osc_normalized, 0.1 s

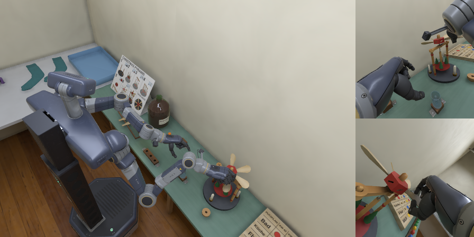R 373 -704 243, 11 -63 -77, 44 -66 61, 10, tips 17 29 106, 18 62 108, 7 45 64, -10 42 58, -22 41 52. L 377 -396 199, 8 -57 -82, -78 48 -41, 48, tips 15 -4 125, 15 -90 126, 6 -44 74, -10 -40 66, -21 -39 59. Base. Camera -268 -823 1304, 55 41 -73, 65 -76 6

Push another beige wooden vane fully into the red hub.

[0.000, 0.000, 0.000, 0.000, 0.000, 0.000, 1.00, 0.000, 0.000, 0.000, 0.000, 0.000, 0.000, 0.000, 0.000, 0.000, 0.000, 0.000, 0.000, 0.000, 0.000, 0.000, 0.000, 0.000, 0.000, 0.000, 0.000, 0.000, -0.01, 0.000, 0.000, 0.000, 0.000, 0.000, 0.000, 0.000, 0.000, 0.000, 0.000, 0.000, 0.000, 0.000, 0.000, 0.000, 0.000, 0.000, 0.000]
